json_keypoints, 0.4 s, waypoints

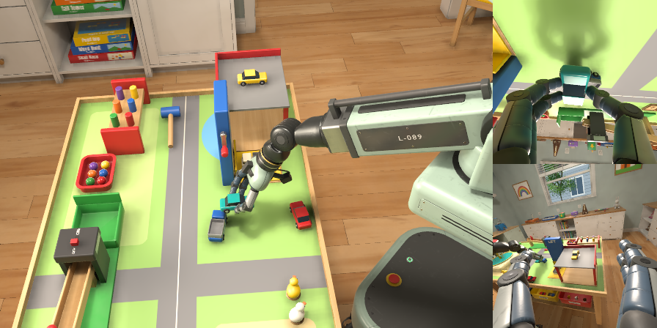R 608 -238 1046, 50 86 -12, 85 -52 -13, 126, tips 0 -75 146, 12 74 147, -12 74 147. L 525 383 708, 36 34 -87, -71 70 -2, 33, tips 0 25 145, 12 -26 146, -12 -24 146. Camera -73 957 1681, 49 -50 -71, -74 -67 -4
{"right": {"points": [548.2, -340.4, 1060.3, 546.7, -200.0, 1055.3, 670.3, -275.4, 1035.8], "thumb": [0.0, -74.9, 145.6], "index": [11.5, 73.6, 146.7], "middle": [-11.5, 73.6, 146.7]}, "left": {"points": [482.4, 342.6, 812.8, 506.2, 401.9, 707.8, 544.1, 364.6, 708.8], "thumb": [0.0, 25.2, 144.5], "index": [11.5, -26.0, 146.2], "middle": [-11.5, -24.1, 145.8]}}

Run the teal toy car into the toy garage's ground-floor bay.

{"right": {"points": [548.4, -340.3, 1060.1, 547.0, -200.0, 1055.2, 670.6, -275.4, 1035.6]}, "left": {"points": [479.8, 182.1, 810.3, 501.2, 238.9, 705.0, 530.7, 214.1, 704.7], "thumb": [0.0, 7.7, 138.7], "index": [11.5, -10.3, 141.9], "middle": [-11.5, -11.7, 141.8]}}
